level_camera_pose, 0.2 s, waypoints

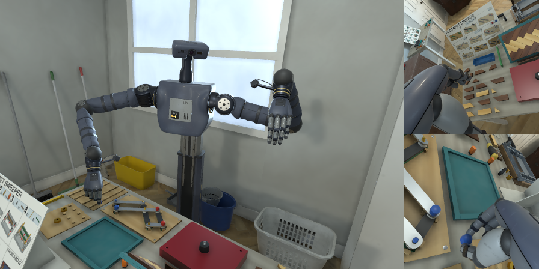R -435 651 947, 0 100 1, 35 1 -94, 5, tips 16 32 124, 16 59 125, 7 45 63, -10 42 56, -22 42 51. L 264 247 811, 0 100 0, 27 0 96, 96, tips 15 12 123, 21 -106 124, 4 -106 125, -13 -107 122, -28 -104 102. Base. Camera 718, 2 30 95, 100 -6 0
R391663487500600501535501406005t500500500i500500500m500500500r500500500l500500500 L566562453500600500527500596096t500500500i500500500m500500500r500500500l500500500 B500500500

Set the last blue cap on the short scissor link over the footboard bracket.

R396663491500600501521501402000t500513497i502488496
